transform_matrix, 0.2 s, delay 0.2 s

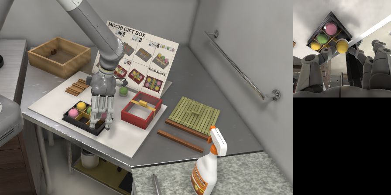R 408 -188 117, -17 13 -98, -69 -73 2, 41, tips 0 -33 176, 30 96 176, 0 32 178, -30 95 176. Camera -260 -666 845, 73 29 -62, 45 -88 12
matrix: 0.705 -0.688 -0.172 0.408 -0.676 -0.726 0.129 -0.188 -0.214 0.025 -0.977 0.117; gripper: 0.041; thumb: 0.000 -0.033 0.176; index: 0.030 0.096 0.176; middle: 0.000 0.032 0.178; ring: -0.030 0.095 0.176

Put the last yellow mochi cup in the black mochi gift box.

matrix: 0.704 -0.688 -0.177 0.409 -0.677 -0.725 0.123 -0.187 -0.213 0.033 -0.976 0.096; gripper: 0.026; thumb: 0.000 -0.026 0.174; index: 0.030 0.095 0.176; middle: 0.000 0.020 0.175; ring: -0.030 0.095 0.175
